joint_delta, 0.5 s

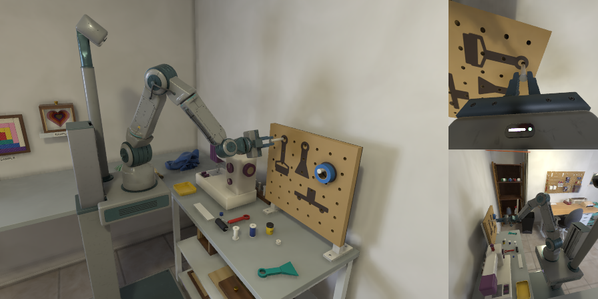R joints 72 26 25 119 120 60 -85, 551 -337 421, 100 -1 0, 1 33 94, 17. Torso joints 601. Base. Camera -166 -1123 722, 50 81 -31, 85 -52 1

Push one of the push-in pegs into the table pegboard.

R498503500499496502499483 B500500500
